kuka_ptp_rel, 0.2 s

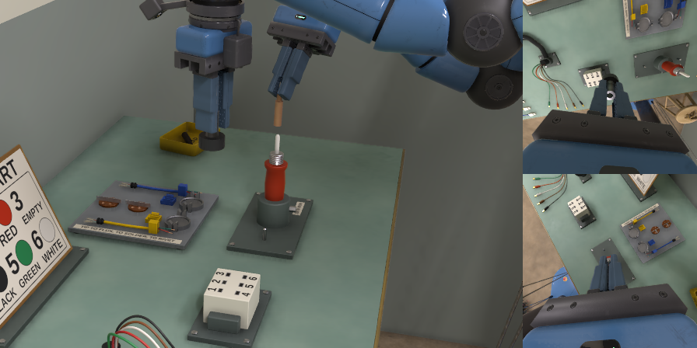R joints 22 4 125 33 -108 133, 486 -253 222, 43 38 -82, 67 -74 1, 6. L joints -29 52 57 0 -109 160, 623 -85 240, 0 0 -100, -75 -66 0, 16. Torso joints 728. Base. Camera 816 876 593, -24 -88 -40, -97 24 5

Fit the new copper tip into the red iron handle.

R: PTP_REL {A1 -1.95, A2 -0.42, A3 -0.19, A4 -0.68, A5 1.25, A6 1.30}
R: GRIP(0.0)
L: GRIP(0.1)
